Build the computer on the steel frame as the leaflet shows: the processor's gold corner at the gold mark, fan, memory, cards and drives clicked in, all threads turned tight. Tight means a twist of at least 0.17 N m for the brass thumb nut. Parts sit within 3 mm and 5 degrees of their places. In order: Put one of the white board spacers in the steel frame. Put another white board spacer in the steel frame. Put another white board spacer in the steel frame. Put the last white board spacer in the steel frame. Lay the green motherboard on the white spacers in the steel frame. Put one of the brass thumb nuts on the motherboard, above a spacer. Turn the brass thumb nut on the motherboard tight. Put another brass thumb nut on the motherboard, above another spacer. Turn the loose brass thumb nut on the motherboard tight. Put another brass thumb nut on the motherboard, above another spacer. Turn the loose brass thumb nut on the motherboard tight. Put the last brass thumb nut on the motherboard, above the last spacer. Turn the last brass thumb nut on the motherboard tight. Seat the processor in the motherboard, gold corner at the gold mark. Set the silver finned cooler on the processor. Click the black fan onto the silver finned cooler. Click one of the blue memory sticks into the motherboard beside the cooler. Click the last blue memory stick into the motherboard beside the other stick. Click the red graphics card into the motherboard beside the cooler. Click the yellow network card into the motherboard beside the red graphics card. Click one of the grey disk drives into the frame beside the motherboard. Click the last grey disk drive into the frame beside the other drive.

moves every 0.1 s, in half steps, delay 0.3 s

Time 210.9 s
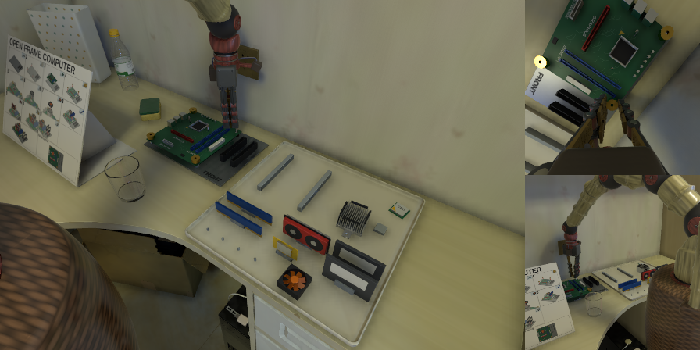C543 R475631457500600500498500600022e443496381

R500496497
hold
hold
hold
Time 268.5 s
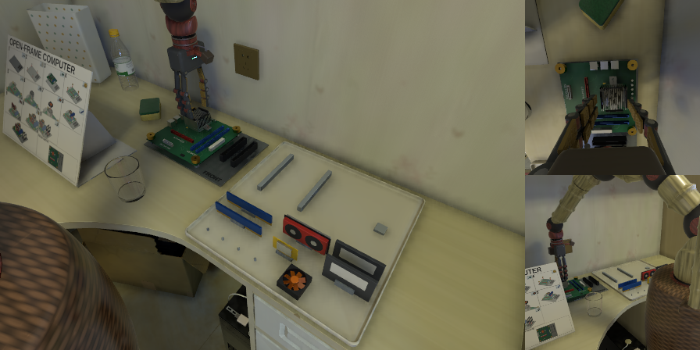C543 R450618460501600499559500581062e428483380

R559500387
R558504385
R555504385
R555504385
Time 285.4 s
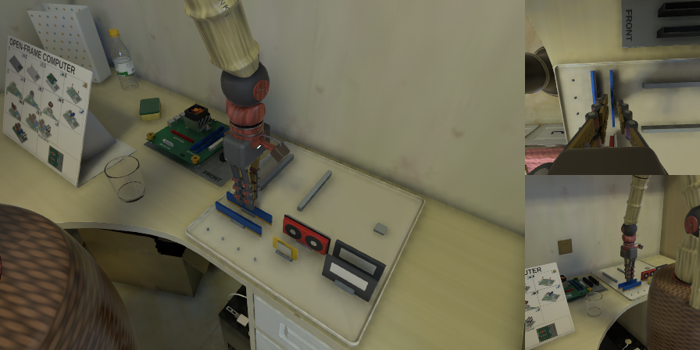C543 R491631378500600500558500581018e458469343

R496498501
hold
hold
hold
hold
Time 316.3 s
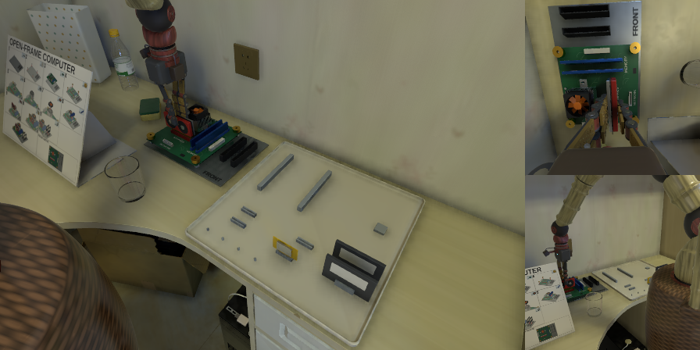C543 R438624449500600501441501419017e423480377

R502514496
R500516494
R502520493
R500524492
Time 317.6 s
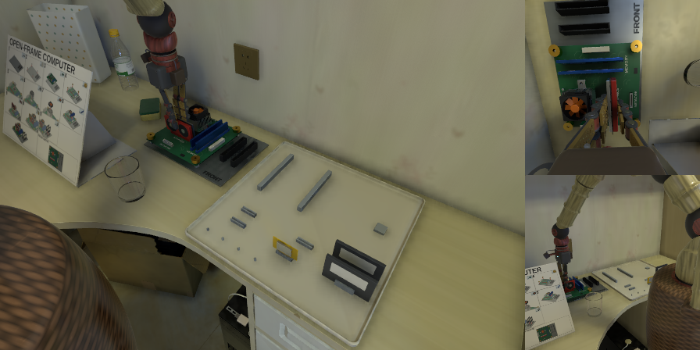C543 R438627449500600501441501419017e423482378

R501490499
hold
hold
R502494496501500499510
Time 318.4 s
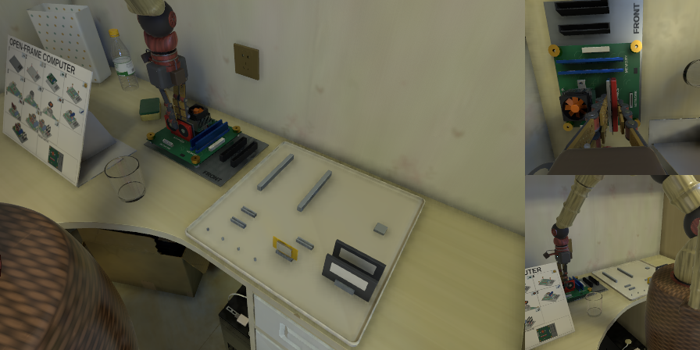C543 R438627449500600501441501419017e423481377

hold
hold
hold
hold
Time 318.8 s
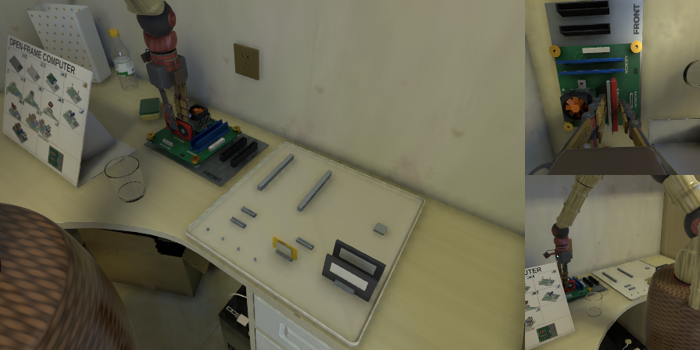C543 R438627449500600501441501419026e423481377

R502476496
R503454494500500500492
R514432482
R524428462
R546448434
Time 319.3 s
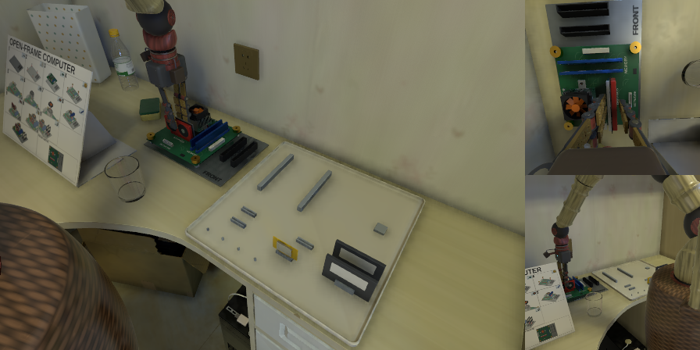C543 R438623449500600501441501419026e423478375

R564476410
R574500394
R576504396
R574508395
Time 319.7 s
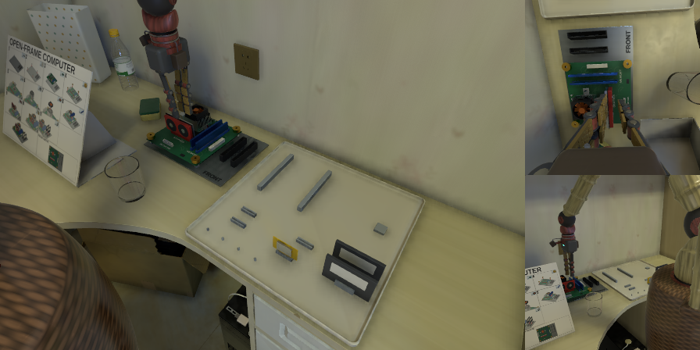C543 R446613437500600501441501419018e426467366

R573506396
R573506396497498500500
R573506396
R574508395
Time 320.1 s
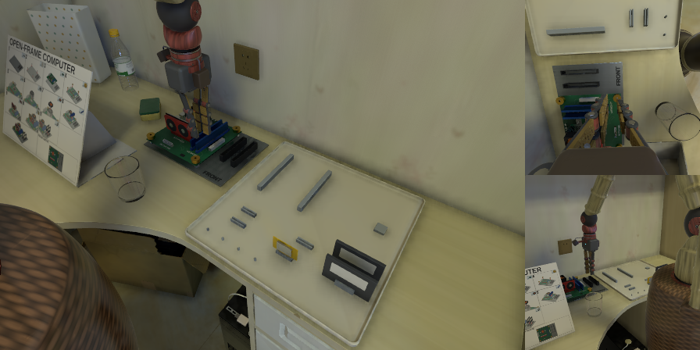C543 R462614415500600502441501419018e435462356

R574508395
R572508394
R571506397
R573506396
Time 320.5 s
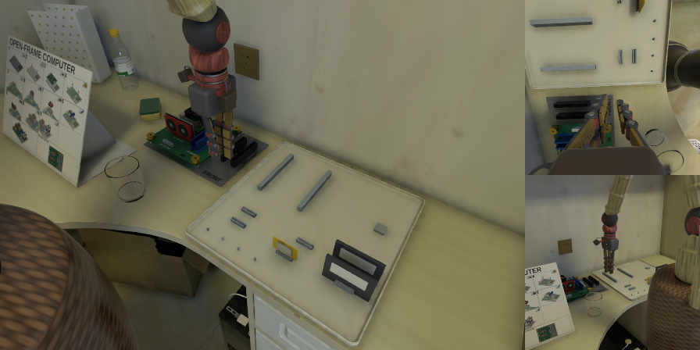C543 R478616394499600501442501419018e445460345

R573508396
R570508399
R567506404
R562504414
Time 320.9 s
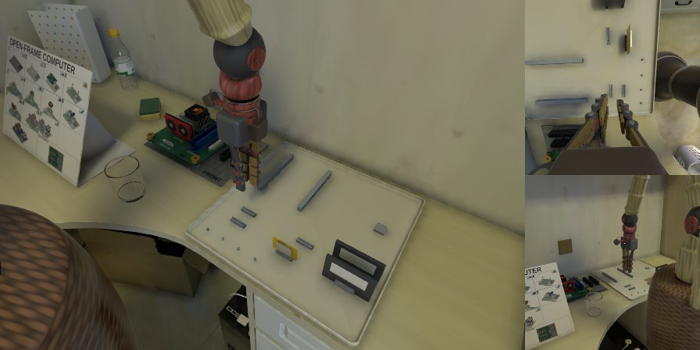C543 R493619372499600501442501419018e455459335

R553506425
R541516441
R530526456
R515528475
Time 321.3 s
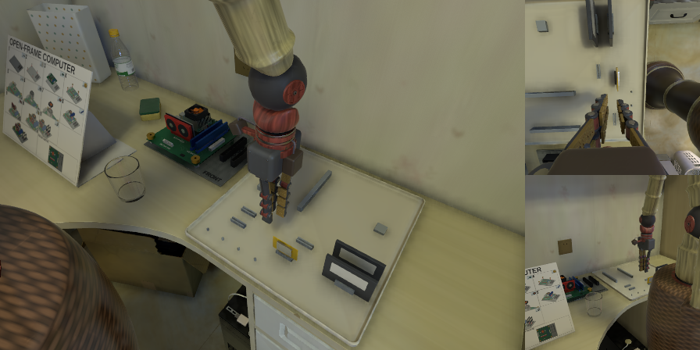C543 R507620354500600501442501419018e463460325

R506524489
R500514497
R499504499
hold
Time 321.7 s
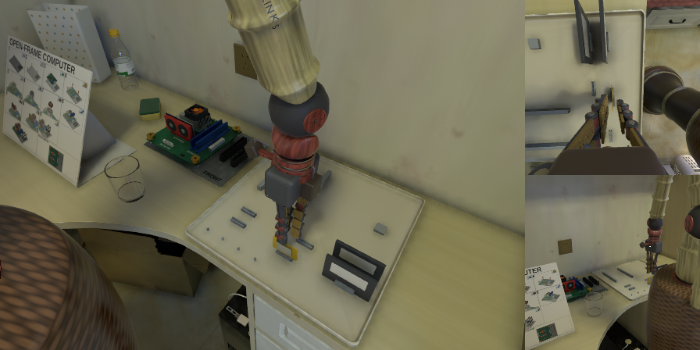C543 R511626347500600500442500419018e468465323

hold
hold
hold
R496496501
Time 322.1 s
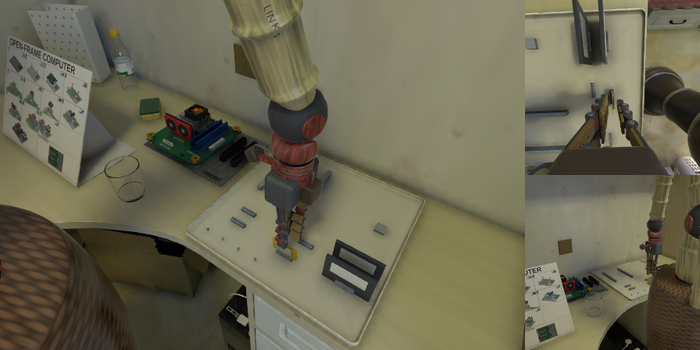C543 R511627347500600500442500419018e469465324

hold
hold
hold
hold
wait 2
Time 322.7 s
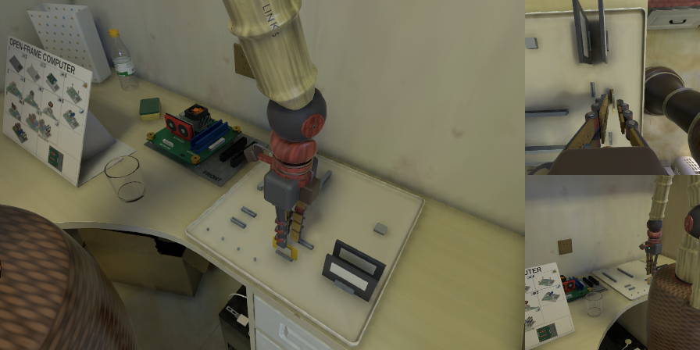C543 R511627348500600500442500419018e468465324

R496508498
R496520498
R497528500
R499526501500498500500
R497520500
R497514497500500500482
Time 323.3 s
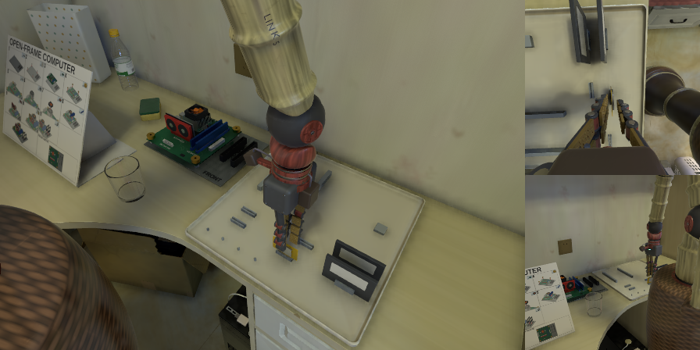C543 R511631348500600500442500419018e470468325

R499506499
hold
R496498498
hold
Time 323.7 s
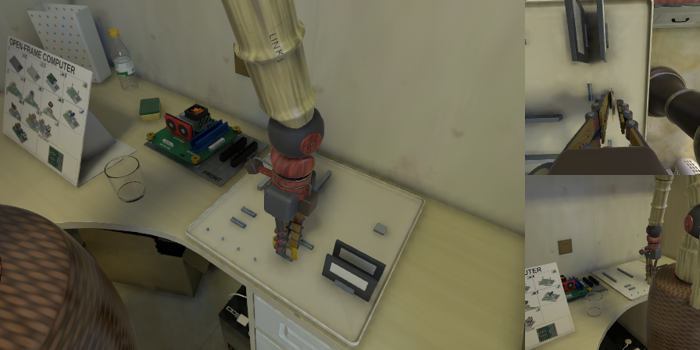C543 R511635348500600500442500419018e472471326

hold
hold
hold
hold
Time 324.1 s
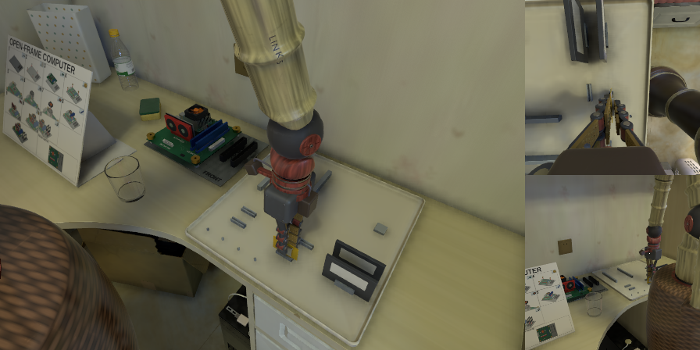C543 R511635348500600500442500419005e472471326

hold
hold
hold
R496478498
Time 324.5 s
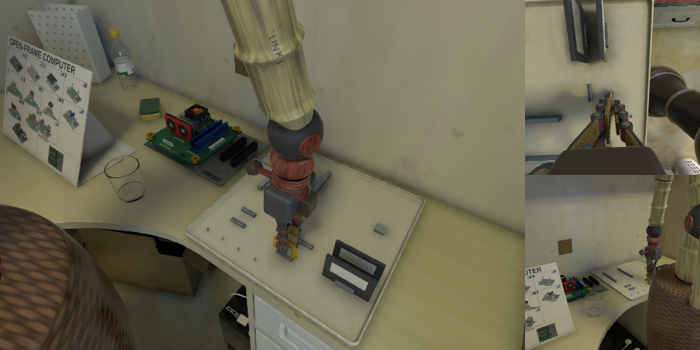C543 R511635348500600500442500419005e472471326

R493458501
R479444519
R460448542
R440464568
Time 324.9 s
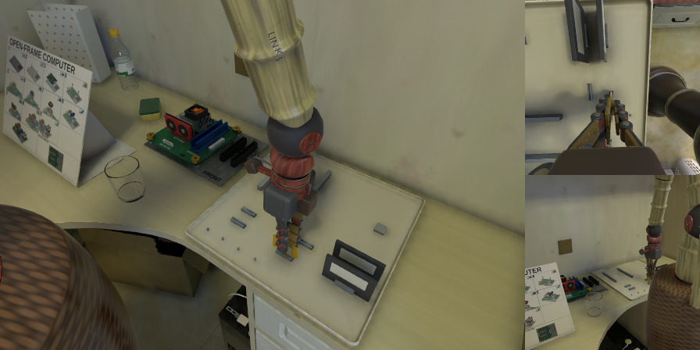C543 R510632348500600500442500419004e470468325

R428482584
R419494590
R418494591
R418492591
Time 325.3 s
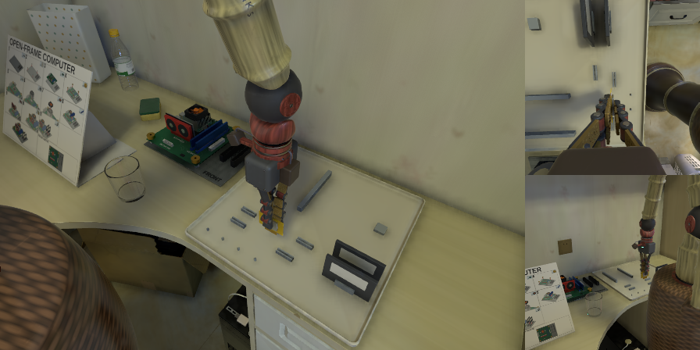C543 R499624361500600499442500419004e461463331

R418490591
R418492591
R416492592503502500500
R416492592
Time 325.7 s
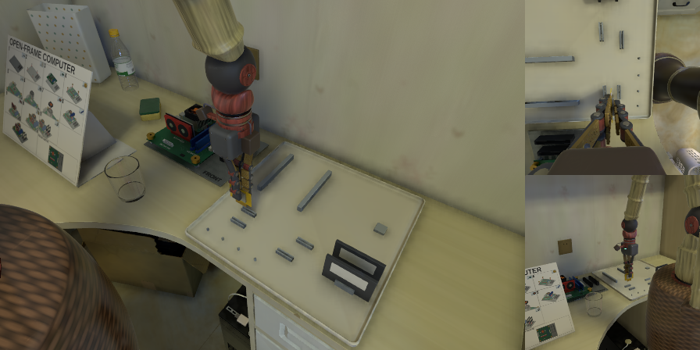C543 R484624378500600499442499419004e453462340

R416492592
R419492592
R419492592
R419494592
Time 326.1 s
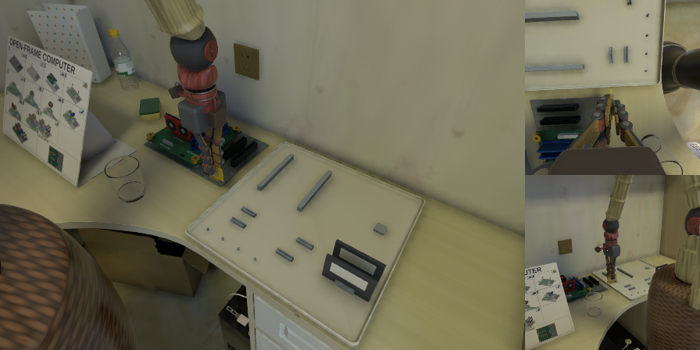C543 R465622399501600500441500419004e439463352

R419494592
R421492591
R425492587
R433492578
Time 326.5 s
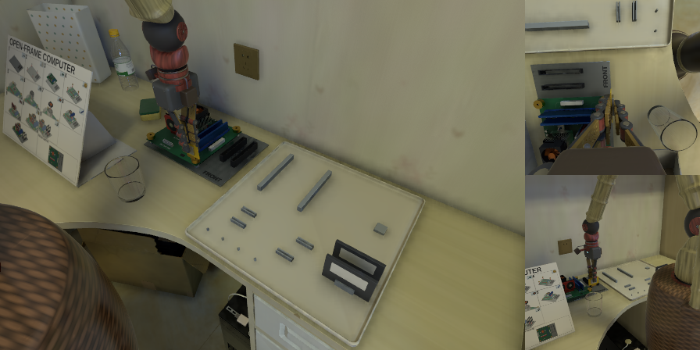C543 R450622416501600500441500419004e431465359

R443498565
R457508550
R470522535
R484528518
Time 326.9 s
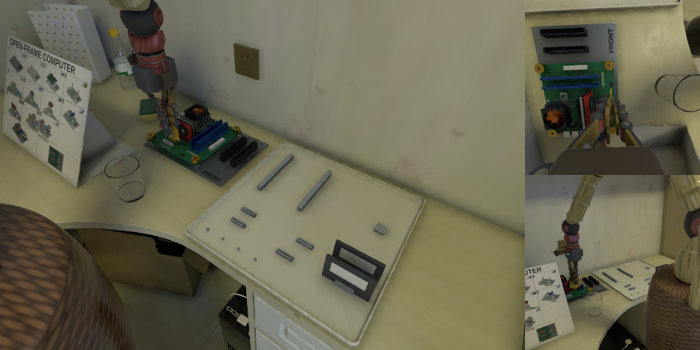C543 R433621436501600500441500419004e420471369

R495524507
R500514500
hold
hold
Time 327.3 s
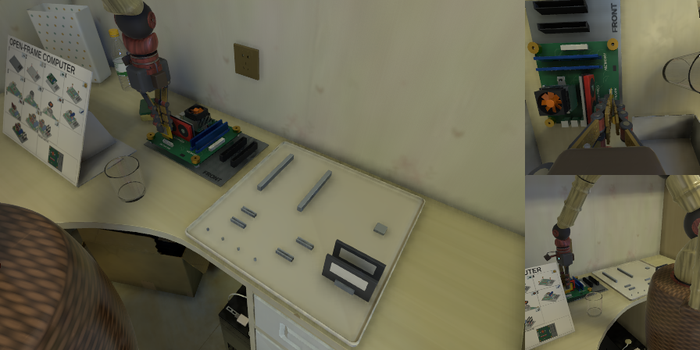C543 R428626441500600500441500419004e418476374

hold
hold
hold
R503496497
R506496497
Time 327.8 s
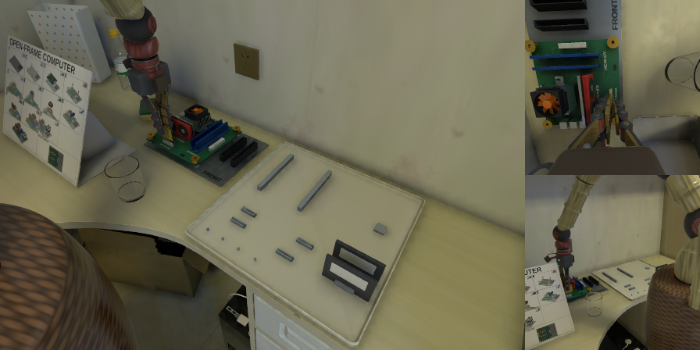C543 R428627441500600500441500419004e418477374

hold
R503496497
hold
hold
hold
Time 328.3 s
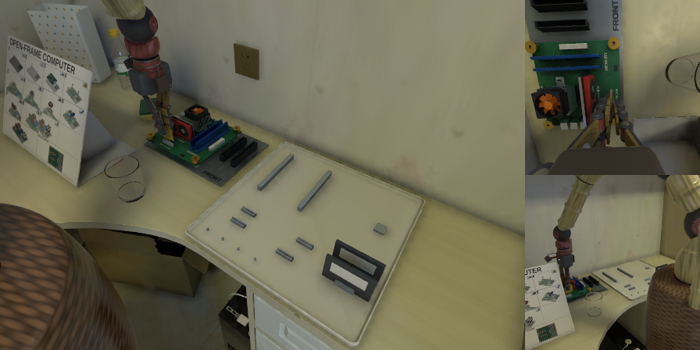C543 R429627441500600500441500419004e418477374

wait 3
R500498497500502500500
R500500497
R501500499499500499500
R501502499
R501506499
R502508496
R502508496
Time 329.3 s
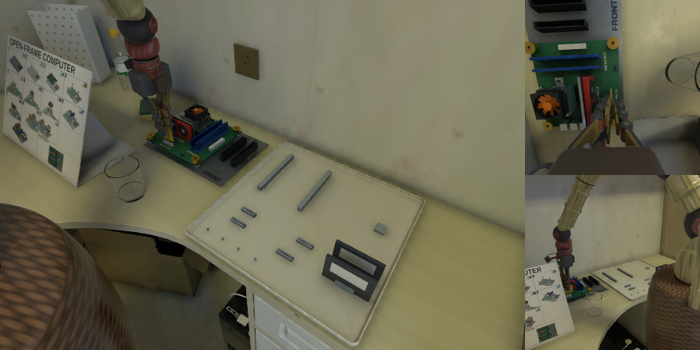C543 R429628441501600500441500419004e418478375

R502510496
R500514494
R502518493
R500522492
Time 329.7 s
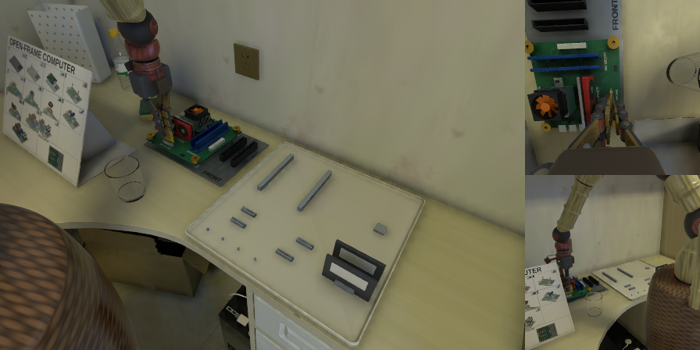C543 R429629441501600500441500419004e418478375

R500526492
R501528489500500500500
R501532489
hold
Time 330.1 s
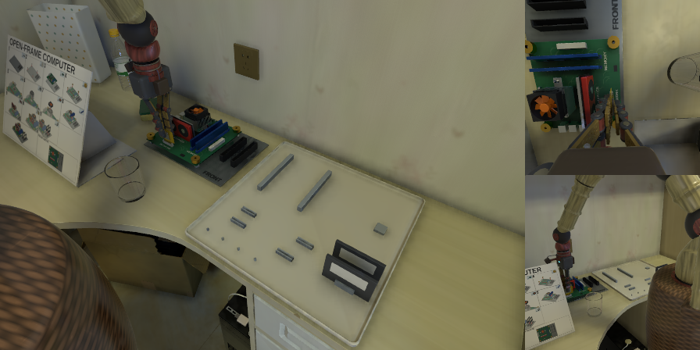C543 R429630441501600500441500419004e418479376

hold
R499534487
R501538486
R499540484
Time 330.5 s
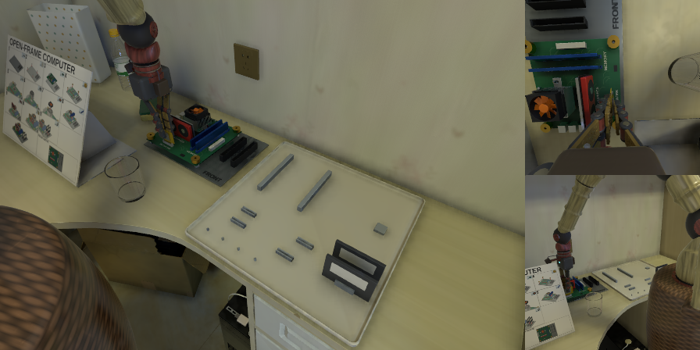C543 R429630441501600501441501419004e418480376

R499534484
hold
hold
R501522489
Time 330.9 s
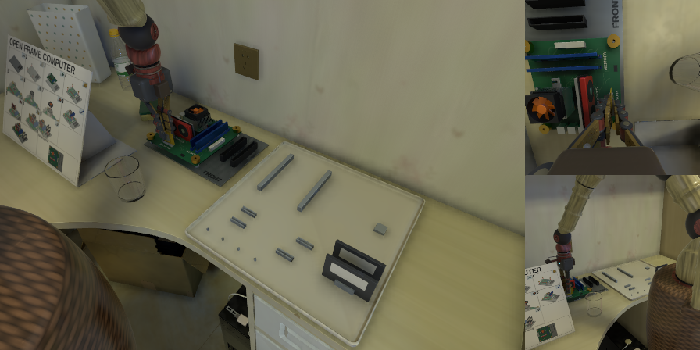C543 R429631441500600501441501419004e418480376

R500510492
R502500496
R501492499
R501490499
